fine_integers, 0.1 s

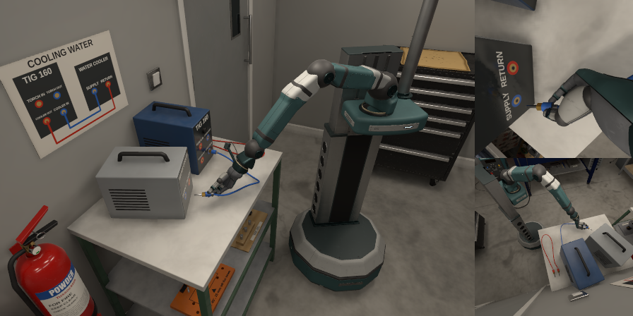R 336 -721 927, 57 -80 -19, -34 -1 -94, 4, tips 14 33 123, 16 60 125, 6 45 63. Base. Camera 1210 -652 1725, -81 4 -59, 6 100 -3
33642,-72113,92713,-10015,20489,-18472,423,1405,3295,12340,1578,5952,12460,645,4484,6261,0,0,0

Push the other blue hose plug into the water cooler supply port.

34282,-73170,92811,-9157,20801,-18463,0,2121,6694,10641,2271,2641,10655,639,4433,6326,12,0,0
